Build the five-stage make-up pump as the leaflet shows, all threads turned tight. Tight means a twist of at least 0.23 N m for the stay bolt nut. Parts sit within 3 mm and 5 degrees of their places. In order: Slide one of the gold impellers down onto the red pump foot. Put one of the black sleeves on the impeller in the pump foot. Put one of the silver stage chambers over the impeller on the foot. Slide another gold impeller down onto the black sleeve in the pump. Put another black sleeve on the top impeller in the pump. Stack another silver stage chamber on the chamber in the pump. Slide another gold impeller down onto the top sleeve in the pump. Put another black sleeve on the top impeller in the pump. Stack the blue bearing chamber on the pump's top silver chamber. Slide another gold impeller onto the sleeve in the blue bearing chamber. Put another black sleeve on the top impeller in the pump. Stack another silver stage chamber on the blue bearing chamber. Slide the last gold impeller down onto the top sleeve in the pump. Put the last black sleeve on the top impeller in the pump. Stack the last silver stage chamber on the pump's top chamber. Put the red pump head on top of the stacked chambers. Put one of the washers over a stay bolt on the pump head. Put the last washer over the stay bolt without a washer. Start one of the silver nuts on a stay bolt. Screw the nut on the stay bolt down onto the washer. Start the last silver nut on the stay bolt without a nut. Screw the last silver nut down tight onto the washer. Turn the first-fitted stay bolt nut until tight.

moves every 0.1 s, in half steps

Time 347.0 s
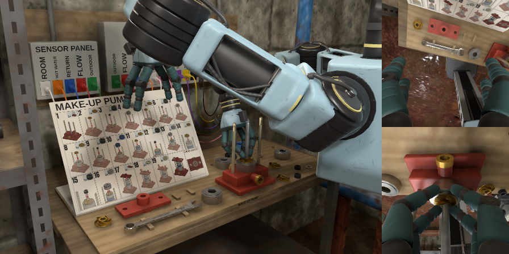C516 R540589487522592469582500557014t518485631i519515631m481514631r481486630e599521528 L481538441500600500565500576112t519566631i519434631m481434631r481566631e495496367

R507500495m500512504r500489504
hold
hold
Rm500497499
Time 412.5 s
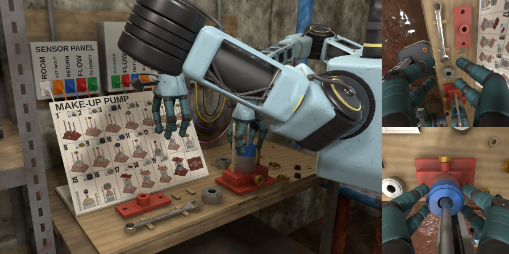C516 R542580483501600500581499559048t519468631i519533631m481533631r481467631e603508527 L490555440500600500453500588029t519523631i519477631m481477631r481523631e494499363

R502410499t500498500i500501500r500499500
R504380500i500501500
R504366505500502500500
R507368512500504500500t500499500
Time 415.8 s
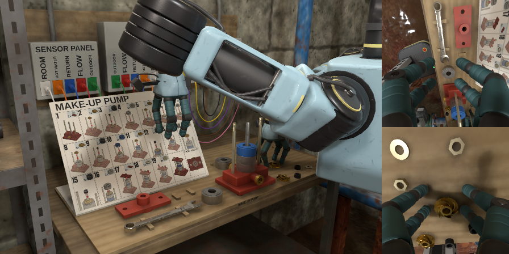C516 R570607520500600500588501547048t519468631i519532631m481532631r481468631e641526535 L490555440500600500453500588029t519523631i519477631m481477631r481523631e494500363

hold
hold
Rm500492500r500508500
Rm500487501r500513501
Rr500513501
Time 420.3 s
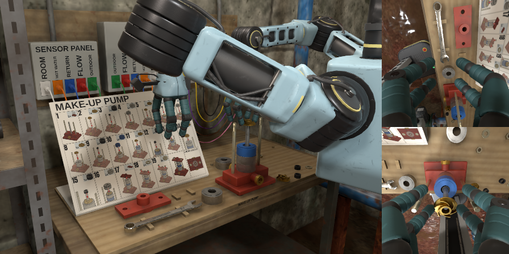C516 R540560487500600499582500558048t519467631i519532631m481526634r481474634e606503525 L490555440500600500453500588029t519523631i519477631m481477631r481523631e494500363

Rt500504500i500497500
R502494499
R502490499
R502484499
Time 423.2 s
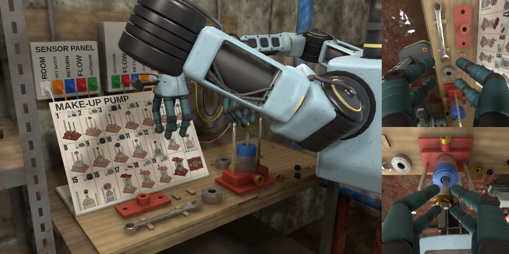C516 R540563487521593470582500558014t519484631i519515631m481514630r481486630e601512527 L490555440500600500453500588029t519523631i519477631m481477631r481523631e494500363

R504566498r500498501
R504568498
R504564498m500503502r500497502
R504554498
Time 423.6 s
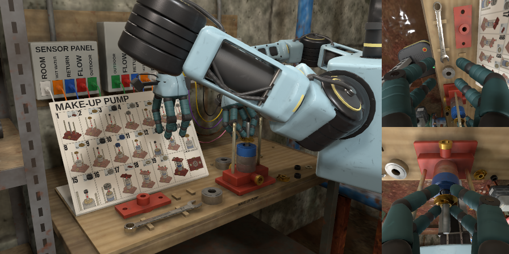C516 R540574487522592469581500558014t519484631i519515631m481514630r481486630e600515528 L490555440500600500453500588029t519523631i519477631m481477631r481523631e494499363

R504544498m500504502
R504538498
R504532498m500504502r500496502
hold
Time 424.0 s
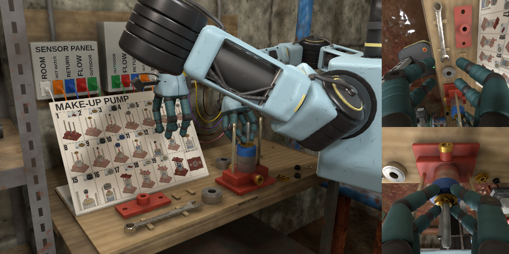C516 R540577486522592468582501558014t519484631i519515631m481515630r481486630e600517528 L491555439500600500453500588029t519523631i519477631m481477631r481523631e494499363

hold
hold
R504522498m500504503r500495502
R504514498
R504508498
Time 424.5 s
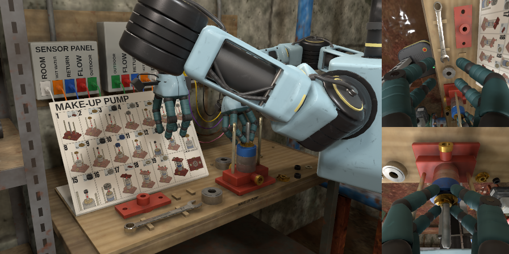C516 R540577486522592468582500558015t519484631i519515631m481515630r481486630e600518528 L490555439500600500453500588029t519523631i519477631m481477631r481523631e494499364

R504502498m500505503r500494503
R504500498
R504500498
hold
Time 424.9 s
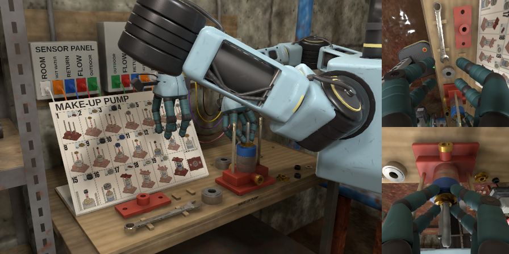C516 R540576486522592469581500558014t519484631i519515631m481515632r481484632e600517528 L490555440500600500453500588029t519523631i519477631m481477631r481523631e494499363

Rm500505501
Rr500496501
hold
R501500502t500495500i500506500m500508500r500491500
R493480510t500493500i500507500m500511500r500488500
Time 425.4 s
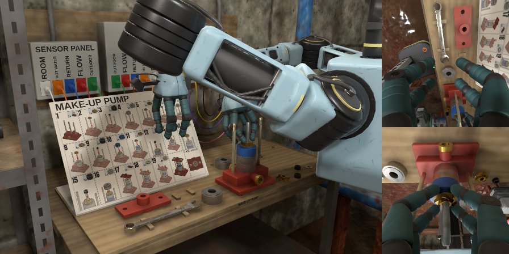C516 R540576486522593469582500558016t519484631i519516631m481519632r481481633e600517528 L490555440500600500453500588029t519523631i519477631m481477631r481523631e494499363

R487460521m500510499r500492499
R485446531m500502499r500499499
R491452539503498501500m500497499r500503499
R512478552506494504500
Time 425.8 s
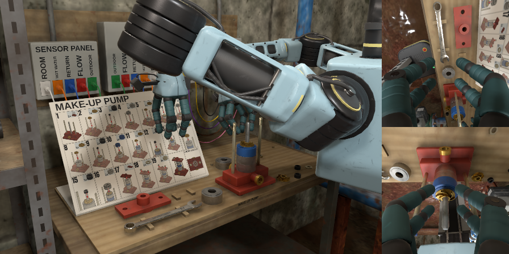C516 R538569491522593469581500558028t519478631i519522631m481526632r481475632e600515527 L490555440500600500453500588029t519523631i519477631m481477631r481523631e494499363

R536508563512492508500
R569536573516494512500e582502532
R592552575520496515500e610508537
R611560569521492517500e628514533
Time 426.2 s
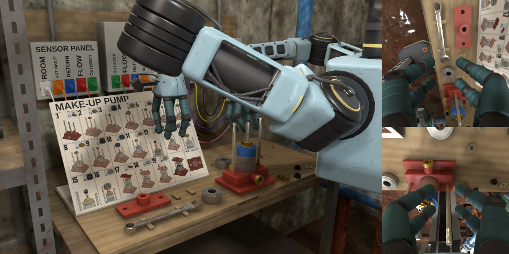C516 R546573502517596478579500561028t519477631i519522631m481523631r481477631e612515532 L490555440500600500453500588029t519523631i519477631m481477631r481523631e494500363

R619564557521486517500e636522526
R624566544521476517500
R626566532521466517500
R625566522519460518500
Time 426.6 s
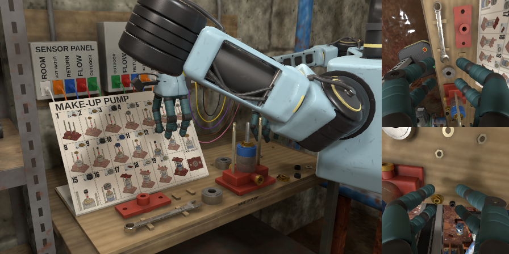C516 R566584512508599490572501569028t519477631i519522631m481523631r481477631e635519535 L490555440500600500453500588029t519523631i519477631m481477631r481523631e494500363

R620562515516458517500
R601552506512466512500
R579538500508474508500
R547522497505484502500
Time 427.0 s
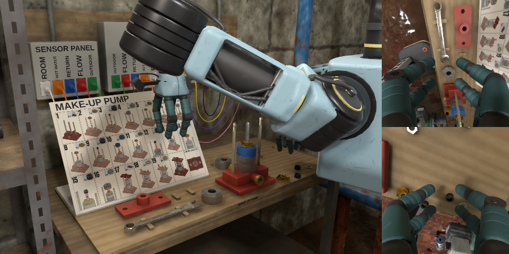C516 R582592514500600499557501582028t519477631i519522631m481523631r481477631e657527531 L491555440500600500453500588029t519523631i519477631m481477631r481523631e494500363

R523510497503492501500
hold
hold
hold
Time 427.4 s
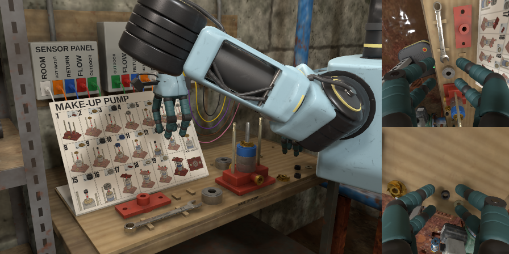C516 R586595514500600500553500585028t519477631i519522631m481523631r481477631e660529529 L490555440500600500453500588029t519523631i519477631m481477631r481523631e494500363

R502498499
R502492499e496490502 L501492497e500492500
R500480500e496478502 L501480497e500480500
R499464498e496462502 L501464497e501462502
R501448497e496452502 L501450497e501452502
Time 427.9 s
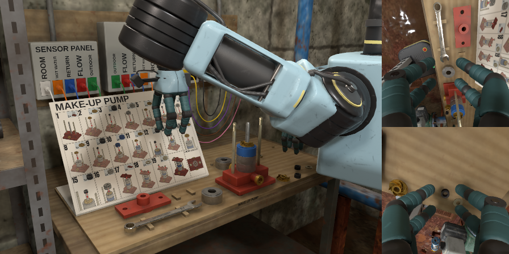C516 R586592514500600500553500585028t519477631i519522631m481523631r481477631e660526529 L490553440500600500453500588029t519523631i519477631m481477631r481523631e494497363

R501436497e500446500 L502436499e501444502
R502434499e500444500 L502434499e501442502
R502438499e498442501 L502438499e501442502
R502444499e498444501 L501444497e500446500
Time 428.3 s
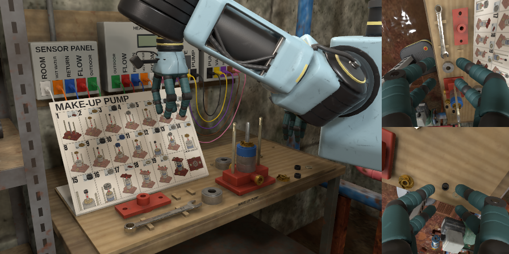C516 R586581514500600500553500585028t519477631i519522631m481523631r481477631e661517529 L490542440500600500453500588029t519523631i519477631m481477631r481523631e494487363

R501446497e498446501 L501446497e500448500
R501448497e496448502 L501448497e498450501
R501446497e496446502 L501446497e499446503
R502444499e496444502 L501444497e499444503
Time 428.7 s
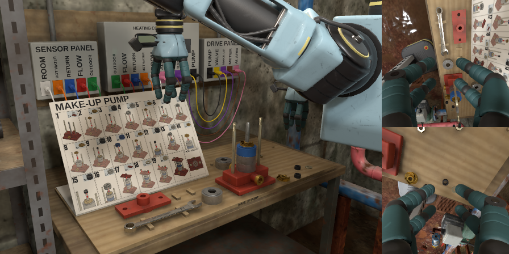C516 R586574514500600500553500585028t519477631i519522631m481523631r481477631e661508529 L490534440500600500453500588029t519523631i519477631m481477631r481523631e494479363

R502444499e498442501 L501444497e501442502
R502444499e498444501 L502444499e501444502
R501448497e496446502 L502448499e499448503
R501450497e496448502 L502450499e498448501
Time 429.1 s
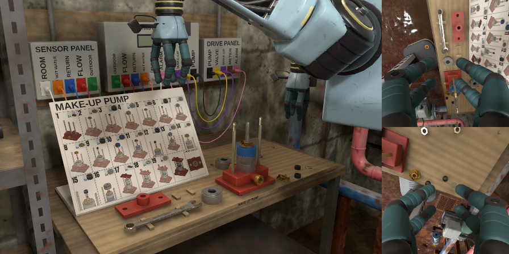C516 R586564514500600500553500585028t519477631i519522631m481523631r481477631e661498529 L490525440500600500453500588029t519523631i519477631m481477631r481523631e494469363

R501460497e495448502 L501458497e498450501
R502472499e496462502 L501472497e498464501
R502486499
hold
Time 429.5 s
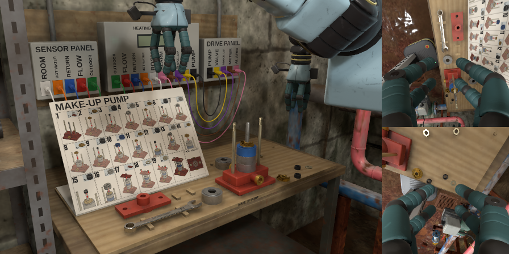C516 R586558514500600500553500585028t519477631i519522631m481523631r481477631e660492529 L490519440500600500453500588029t519523631i519477631m481477631r481523631e494463363

hold
hold
R495516504
R489538509500502500500
R491570508
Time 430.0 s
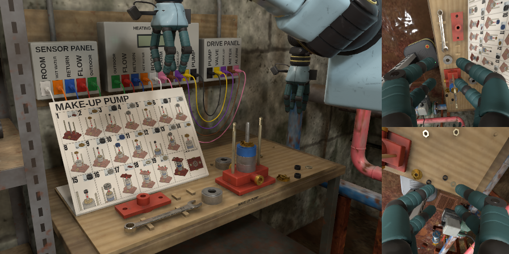C516 R586559514500600500553500585028t519477631i519522631m481523631r481477631e659492530 L490519440500600500453500588029t519523631i519477631m481477631r481523631e494463363

R495596504
R503616497
R508624492501498502500
R510624489
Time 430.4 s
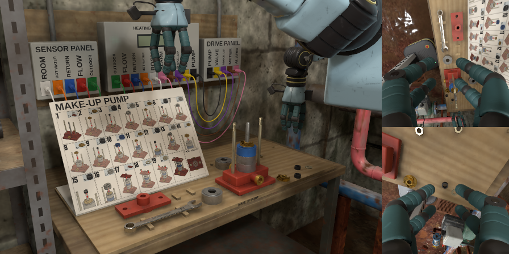C516 R585578515500600500554500584028t519477631i519522631m481523631r481477631e654495532 L490519440500600500453500588029t519523631i519477631m481477631r481523631e494463363

R510616489
R507596490
R506572493
R503540497
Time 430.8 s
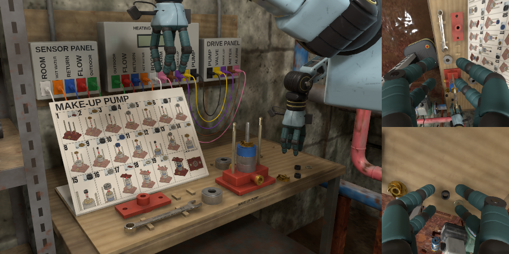C516 R586595514500600500553500585028t519477631i519522631m481523631r481477631e647500534 L490519440500600500453500588029t519523631i519477631m481477631r481523631e494463363

R503518497
hold
hold
hold
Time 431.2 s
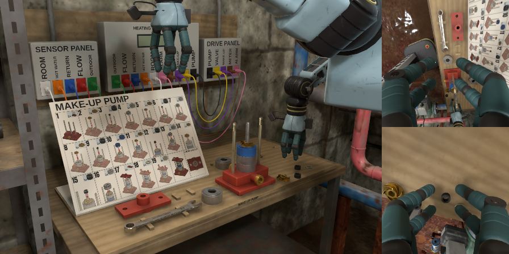C516 R586598513500600500553500585028t519477631i519522631m481523631r481477631e647501534 L490519440500600500453500588029t519523631i519477631m481477631r481523631e494463363

hold
R502510499
R502524499
R504536498499498498500e487520501
R503540497e488530499
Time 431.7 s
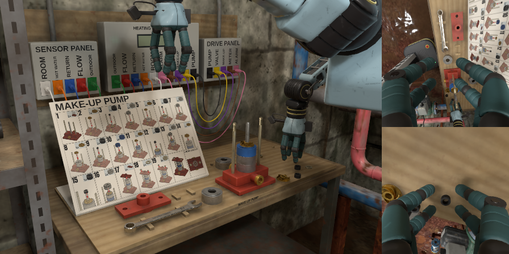C516 R586601514500600500553500585028t519477631i519522631m481523631r481477631e645502534 L490519440500600500453500588029t519523631i519477631m481477631r481523631e494463363

R501538497
R501532497
R502520499
R502510499
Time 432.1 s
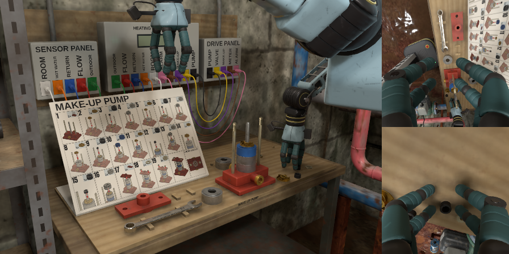C516 R586607513501600500553500585028t519477631i519522631m481523631r481477631e644506534 L490519440500600500453500588029t519523631i519477631m481477631r481523631e494463363

hold
hold
hold
Rm500489501r500511501
hold
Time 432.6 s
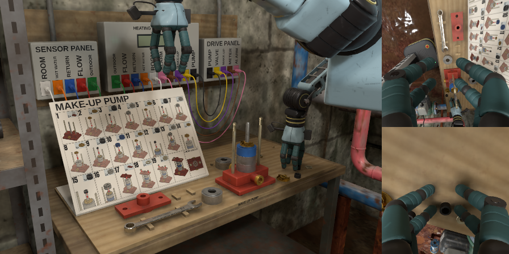C516 R586607513500600500553500585028t519477631i519522631m481519632r481481632e644506534 L490519440500600500453500588029t519523631i519477631m481477631r481523631e494463363

Rm500488500r500512500
Rm500489499r500511499
Rm500484496r500516496
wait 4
R498476496501502502500
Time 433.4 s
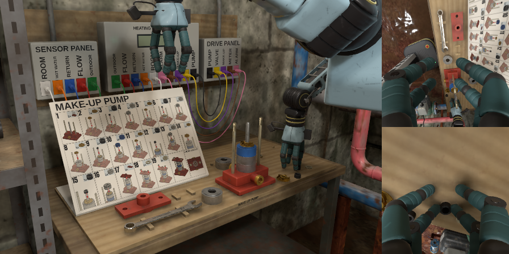C516 R586607513501600500553500585028t519477631i519522631m481515634r481485634e644506534 L490519440500600500453500588029t519523631i519477631m481477631r481523631e494463363

R492448492501504502500
R478414484501512502500
R462390473500522500500
R446376462500528500500
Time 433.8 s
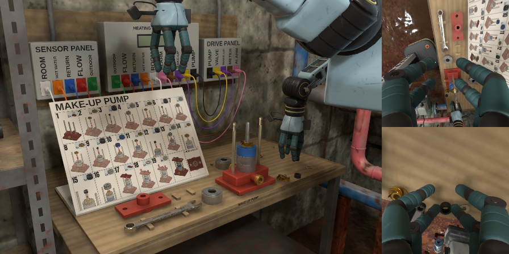C516 R584598512500600500556500583028t519477631i519522631m481515634r481485634e646503534 L490519440500600500453500588029t519523631i519477631m481477631r481523631e494463363

R439370459499532498500e459464511
R435370456499532498500
R435370456499532498500
R433372453500530500500
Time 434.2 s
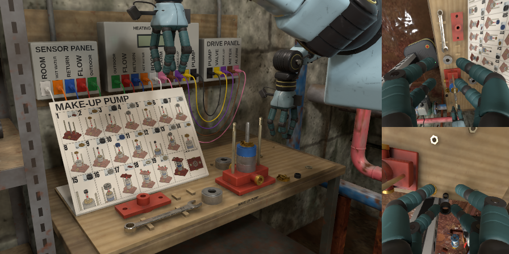C516 R573574505500600500571500570028t519477631i519522631m481515634r481485634e639497536 L490519440500600500453500588029t519523631i519477631m481477631r481523631e494463363

R432374449500528500500
R421388443500522500500
R407408438499516498500e383458492
R390444437497510499500e368470482
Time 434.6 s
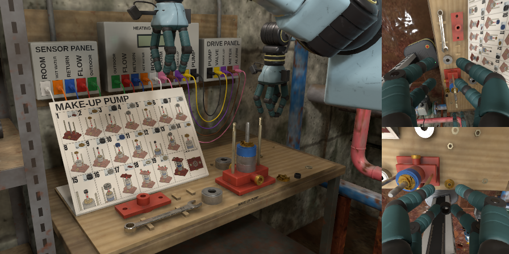C516 R562557498500600500580500560028t519477631i519522631m481515634r481485634e624490536 L490519440500600500453500588029t519523631i519477631m481477631r481523631e494463363

R384476439
R398506451
R426522465
R459522481
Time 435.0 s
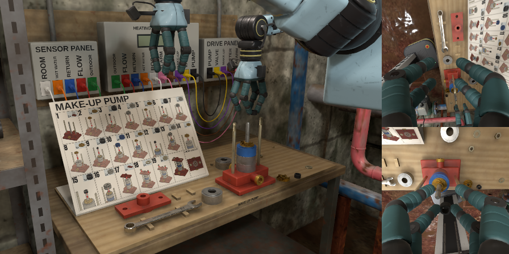C516 R542554488501600500582499558028t519477631i519522631m481515634r481485634e605489531 L490519440500600500453500588029t519523631i519477631m481477631r481523631e494462363

hold
hold
R502500499501500502500
hold
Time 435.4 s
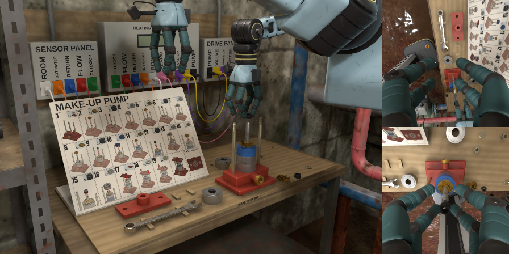C516 R540556487500600499582500558028t519477631i519522631m481515634r481485634e602490530 L490519440500600500453500588029t519523631i519477631m481477631r481523631e494462363

hold
R501508502
R501516502501500502500
R502524504
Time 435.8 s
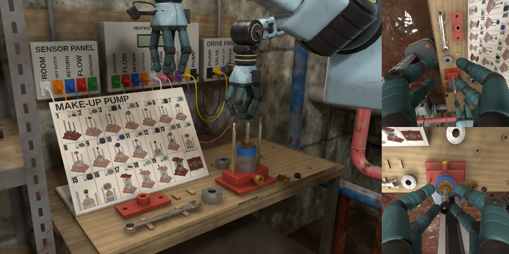C516 R540557487500600500582500558028t519477631i519522631m481515634r481485634e602490530 L490519440500600500453500588029t519523631i519477631m481477631r481523631e494462363

R503526501
R503528501
R502526499500500500500
R500522500494500496500
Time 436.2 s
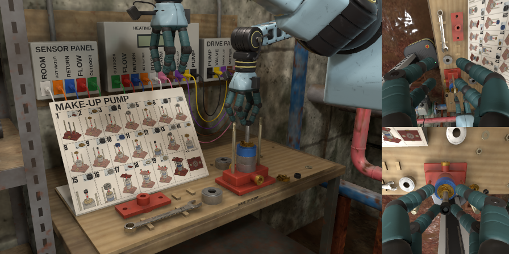C516 R540561488500600500582500558028t519477631i519522631m481515634r481485634e602493530 L490519440500600500453500588029t519523631i519477631m481477631r481523631e494462363

R500520500487500490500
R499518503481500486500
R499518503478500484500
R499518503476500484500
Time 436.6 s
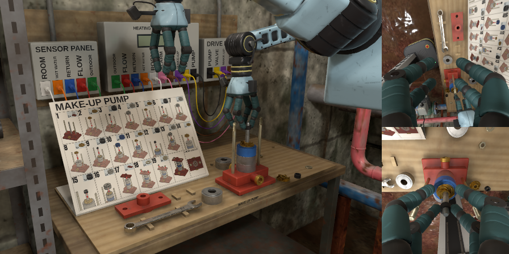C516 R540565488507599491582500558028t519477631i519522631m481515634r481485634e601496530 L490519440500600500453500588029t519523631i519477631m481477631r481523631e494462363

R499518503476500484500
R499518503476500484500
R499518503476500484500
R501522502478500485500
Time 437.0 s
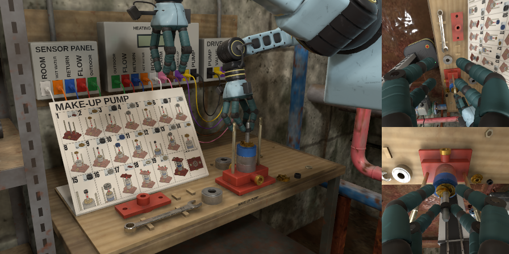C516 R539567488515597479582500558028t519477631i519522631m481516634r481485634e600500529 L490519440500600500453500588029t519523631i519477631m481477631r481523631e494462363

R501524502484500489500
R503528501490500493500
R502530499
R502530499
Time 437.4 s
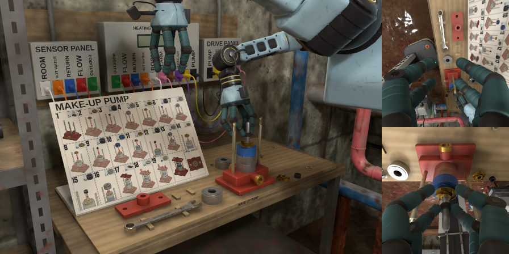C516 R539572488521593470581500558028t519477631i519522631m481516634r481485634e599503528 L490519440500600500453500588029t519523631i519477631m481477631r481523631e494462363

R502526499
R502518499
hold
hold
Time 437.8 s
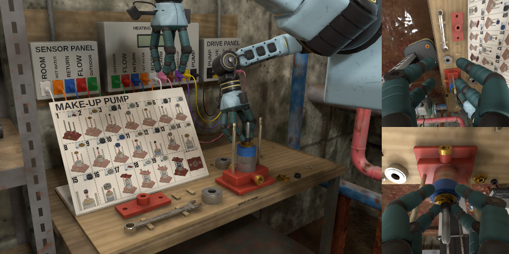C516 R539575488521593470582500558028t519477631i519522631m481516634r481485634e598505527 L490519440500600500453500588029t519523631i519477631m481477631r481523631e494462363

hold
Rm500505500r500494500
Rm500509500r500488500
Rm500513500
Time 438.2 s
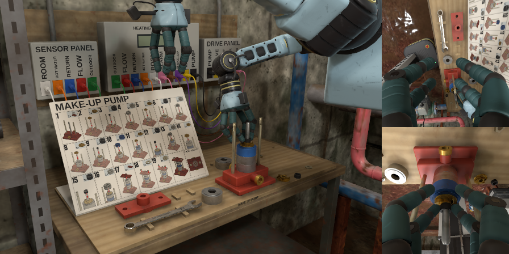C516 R539575488521593470582500558028t519477631i519522631m481517634r481484634e598505527 L490519440500600500453500588029t519523631i519477631m481477631r481523631e494462363

Rm500509499r500490499
Rm500502498r500499498
Rm500497498r500502498
Rm500496498r500504498
hold
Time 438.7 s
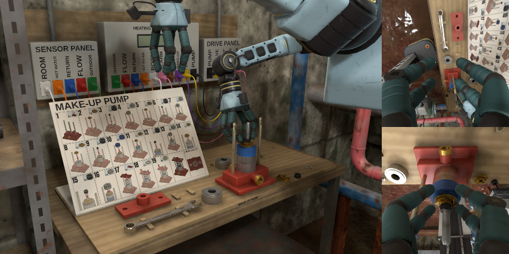C516 R539575488521593470582500558028t519477631i519522631m481523632r481477632e598505527 L490519440500600500453500588029t519523631i519477631m481477631r481523631e494462363

hold
R493482514t500489500i500512500m500511499r500489499
R483466527t500485500i500515500m500515500r500485500
R476456539
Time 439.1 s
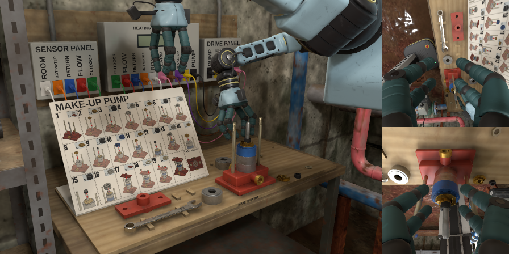C516 R537572491521593470582500558049t519467631i519532632m481532632r481468631e598504527 L490519440500600500453500588029t519523631i519477631m481477631r481523631e494462363

R474464544503500503500m500508500r500492500
R478492549510496507500
R484526553518494512500
R486562563525490517500i500501500
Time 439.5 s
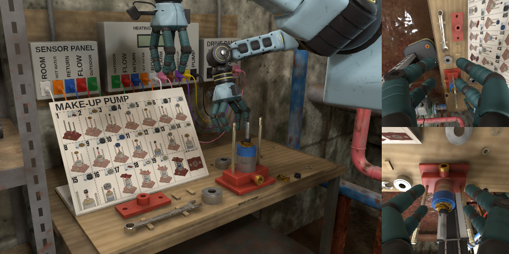C516 R533572499518595476580500560058t519463631i519537631m481537632r481463631e597502527 L490519440500600500453500588029t519523631i519477631m481477631r481523631e494462363

R486586574532486523500
R484598579534486527500
R486600578532486528500
R491588559526488524500e506522499
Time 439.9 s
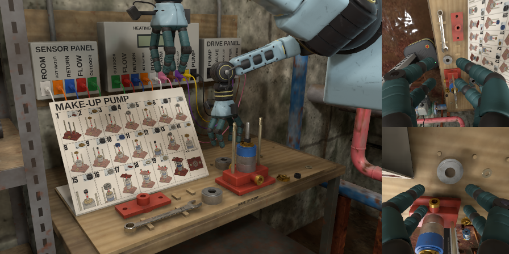C516 R530588512506600494575500566058t519463631i519537631m481537632r481463631e598506527 L490519440500600500453500588029t519523631i519477631m481477631r481523631e494462363

R495570539518492516500
R500542520511496510500
hold
hold
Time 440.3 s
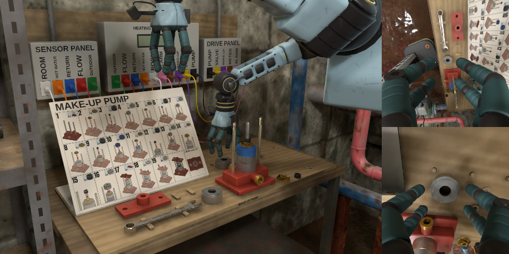C516 R530595516500600500574500568058t519463631i519537631m481537632r481463631e598508527 L490519440500600500453500588029t519523631i519477631m481477631r481523631e494463363

R502500499
hold
hold
R501512497
R501524497500498500500
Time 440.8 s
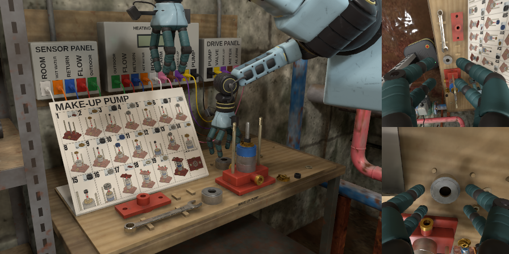C516 R529596516500600500574500568058t519463631i519537631m481537632r481463631e598509527 L490519440500600500453500588029t519523631i519477631m481477631r481523631e494463363

R501536497
R502540499
R504538498
R502532499
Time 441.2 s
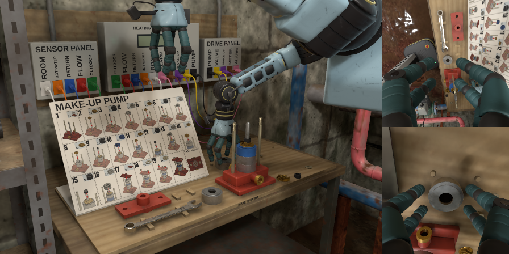C516 R529603516500600500573500568058t519463631i519537631m481537632r481463631e597512525 L490519440500600500453500588029t519523631i519477631m481477631r481523631e494463363

R502522499
hold
hold
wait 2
Rt500512500i500488500m500488500r500512500
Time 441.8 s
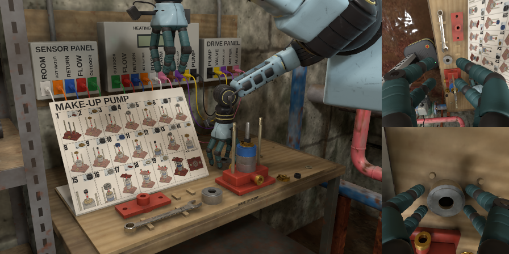C516 R529605516500600500573500568058t519463631i519537631m481537632r481463631e596514524 L490519440500600500453500588029t519523631i519477631m481477631r481523631e494463363

hold
Rt500512500i500488500m500488500r500512500
Rt500501500i500497499m500497499r500503499
Rt500506498i500489497m500488496r500511497
Rt500512496i500479493m500478493r500520493
Rt500515495i500476492m500475492r500524492
